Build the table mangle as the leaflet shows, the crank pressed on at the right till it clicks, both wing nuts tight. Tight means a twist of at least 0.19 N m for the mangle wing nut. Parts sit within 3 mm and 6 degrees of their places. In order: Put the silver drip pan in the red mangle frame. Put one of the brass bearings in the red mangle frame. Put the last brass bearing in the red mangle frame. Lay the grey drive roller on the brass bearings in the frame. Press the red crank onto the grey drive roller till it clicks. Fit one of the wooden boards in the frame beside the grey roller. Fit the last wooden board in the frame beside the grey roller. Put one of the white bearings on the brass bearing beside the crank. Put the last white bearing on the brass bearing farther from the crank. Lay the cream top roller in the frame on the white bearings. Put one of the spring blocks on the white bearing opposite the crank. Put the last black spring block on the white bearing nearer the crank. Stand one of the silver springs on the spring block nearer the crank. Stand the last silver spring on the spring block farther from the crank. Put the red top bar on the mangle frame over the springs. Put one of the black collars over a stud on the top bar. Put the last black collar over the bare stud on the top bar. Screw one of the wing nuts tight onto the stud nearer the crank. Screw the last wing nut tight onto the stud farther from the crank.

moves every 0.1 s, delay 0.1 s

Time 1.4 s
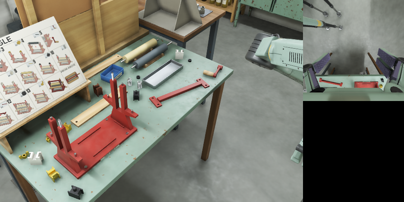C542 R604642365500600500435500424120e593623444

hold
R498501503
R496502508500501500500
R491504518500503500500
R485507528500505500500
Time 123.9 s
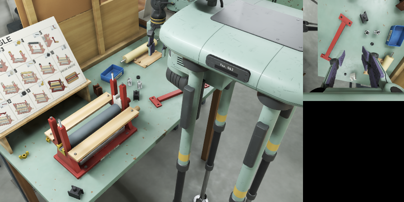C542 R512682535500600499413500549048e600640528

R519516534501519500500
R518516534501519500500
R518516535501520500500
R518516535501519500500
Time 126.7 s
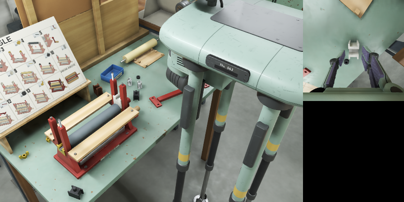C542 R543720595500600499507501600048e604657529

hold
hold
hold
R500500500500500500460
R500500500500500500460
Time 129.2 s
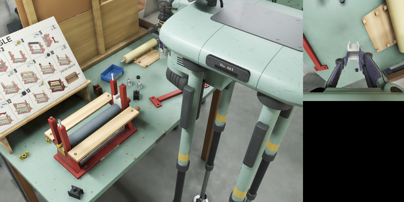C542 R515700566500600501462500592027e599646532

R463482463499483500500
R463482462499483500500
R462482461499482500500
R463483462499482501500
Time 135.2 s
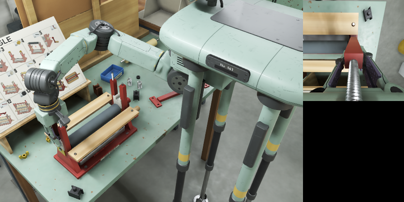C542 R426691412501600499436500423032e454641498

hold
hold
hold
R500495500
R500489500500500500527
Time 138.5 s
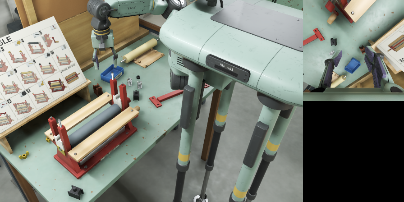C542 R457680509500600499400500494065e531640556

R517516550501512500500e545500499
R516515550501512500500e543495495
R517515551501513500500
R517516551500512500500
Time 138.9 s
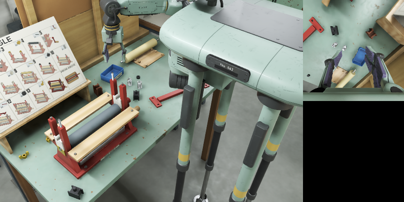C542 R463687531500600500401500512065e549642556

R517516551500512500500
R517515550501512500500
R517515550501513500500
R516516550501512500500
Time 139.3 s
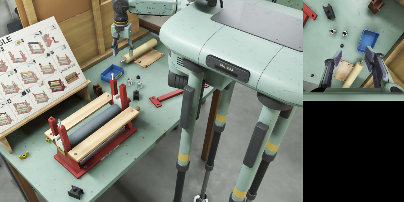C542 R470694553500600499405500530065e560648555

R516516549501512500500
R516515549501512500500
R516515550501512500500
R516515550501512500500
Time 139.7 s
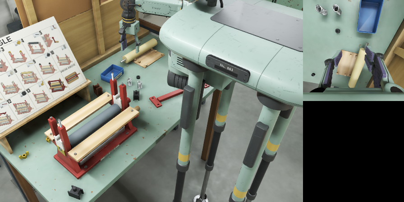C542 R477701574500600499411500546065e565652555

R516516550501512500500
R516515550501512500500
R514513544501511500500
R512512539501509500500
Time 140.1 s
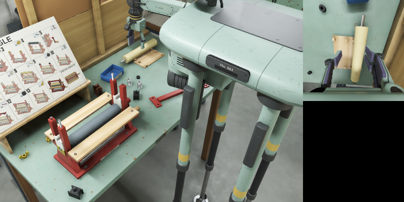C542 R484707594500600499421500561065e565655555

R508508527502506500500
R504505515501504500500
R501502507501502500500
hold
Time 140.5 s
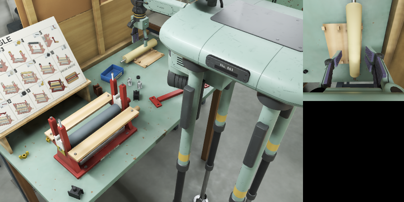C542 R486710603500600500425500566065e563657556

hold
hold
R500504500500499500500
R499510500
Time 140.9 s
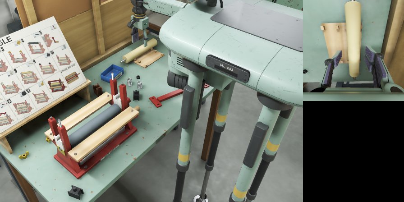C542 R486710603500600500424500566065e563657556

R499517500500498500500
R499522500
R500523500
R500521500
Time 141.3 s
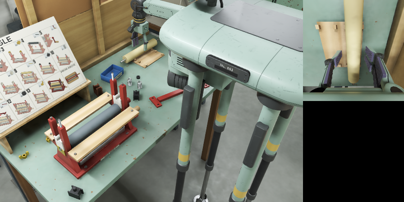C542 R486718603500600500423500564065e563661556

R499515500
R500509500
R500503500
hold
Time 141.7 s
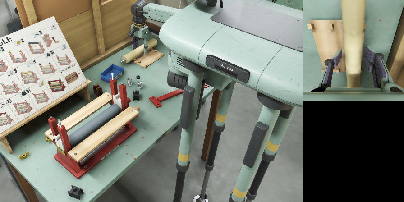C542 R486723603500600500423500564065e564663556

hold
R500500500500500500460
R500500500500500500460
R500500500500500500460
R500500500500500500460
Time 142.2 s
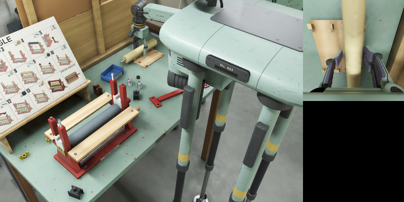C542 R486723603500600500423500564053e564663556

R500500500500500500460
R500500500500500500460
R500500500500500500490
R500500500500500500490
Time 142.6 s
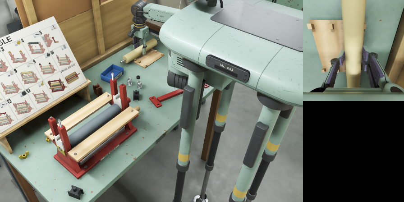C542 R486723603500600500423500564044e564663556

R500500500500500500490
hold
hold
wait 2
R500493500
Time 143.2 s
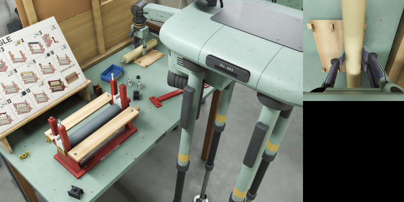C542 R486723603500600500423500564044e564663556

R500485500
R499471499
R498460496
R494460488
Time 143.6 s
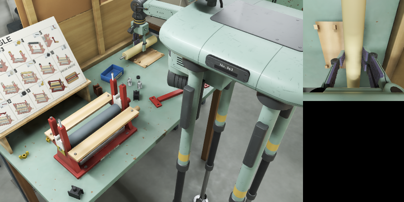C542 R485713602500600500423500564044e563658556

R490465479
R485472468
R481475460
R479475455
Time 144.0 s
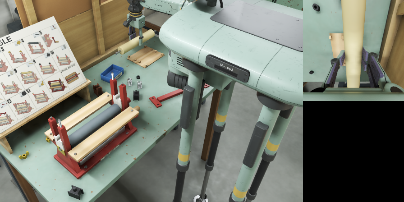C542 R480701589500600501423499564044e563651555

R478475454
R478474453
R478474453
R478474453
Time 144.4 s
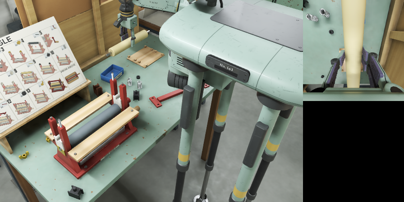C542 R471691570500600501423499564044e559644555

R477474453
R477474453
R478474453
R478474454
